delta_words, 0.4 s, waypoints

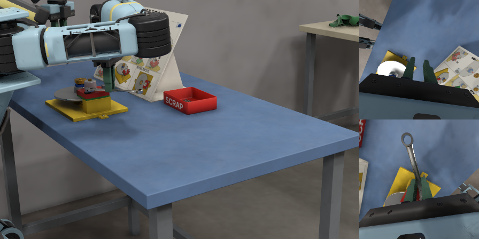R -213 442 1677, 0 100 0, -25 0 -97, 13. L -407 352 1976, 0 100 1, 56 -1 83, 22. Base. Camera 533, -1 31 95, 100 2 0

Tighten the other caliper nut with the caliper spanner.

R left 8 ccw 1 close 13 L up 1 B500500500
